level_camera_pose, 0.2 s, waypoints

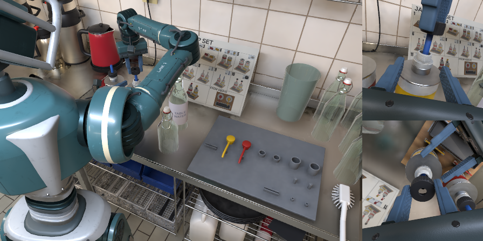R -189 595 953, 1 100 0, -93 0 -37, 37. L -215 663 927, 65 0 76, 76 1 -65, 60. Base. Camera 819, 0 68 73, 100 0 0
R453649488501600500407500463037 L446666482565500576576501435060 B500500500

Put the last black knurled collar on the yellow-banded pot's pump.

R453653488501600500407500463000 L450667486565500576576500435056
